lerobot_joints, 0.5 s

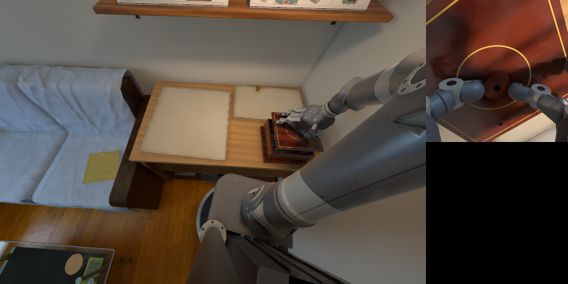R joints 28 9 2 124 1 53 -115, 467 -141 188, 12 15 -98, 41 89 19, 28, tips 0 -27 158, 30 95 176, 0 24 160, -30 94 176. Torso joints 699. Base. Camera 1 172 787, 44 11 -89, 24 -97 0
{"j1.pos": 27.6, "j2.pos": 9.3, "j3.pos": 1.6, "j4.pos": 123.8, "j5.pos": 1.0, "j6.pos": 52.9, "j7.pos": -115.5, "grip.pos": 18, "thumb_x.pos": 0.0, "thumb_y.pos": -27.3, "thumb_z.pos": 158.2, "index_x.pos": 30.3, "index_y.pos": 94.9, "index_z.pos": 176.5, "middle_x.pos": 0.0, "middle_y.pos": 23.9, "middle_z.pos": 159.6, "ring_x.pos": -30.3, "ring_y.pos": 94.4, "ring_z.pos": 176.2, "t1.pos": 698.5, "forward.pos": 0.0, "left.pos": 0.0, "turn_left.pos": 0.0}

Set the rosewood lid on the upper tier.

{"j1.pos": 27.6, "j2.pos": 10.5, "j3.pos": 1.7, "j4.pos": 124.3, "j5.pos": 1.9, "j6.pos": 50.9, "j7.pos": -115.4, "grip.pos": 9, "thumb_x.pos": 0.0, "thumb_y.pos": -13.7, "thumb_z.pos": 150.3, "index_x.pos": 30.3, "index_y.pos": 94.9, "index_z.pos": 176.6, "middle_x.pos": 0.0, "middle_y.pos": 3.5, "middle_z.pos": 149.0, "ring_x.pos": -30.3, "ring_y.pos": 94.3, "ring_z.pos": 175.9, "t1.pos": 698.6, "forward.pos": 0.0, "left.pos": 0.0, "turn_left.pos": 0.0}
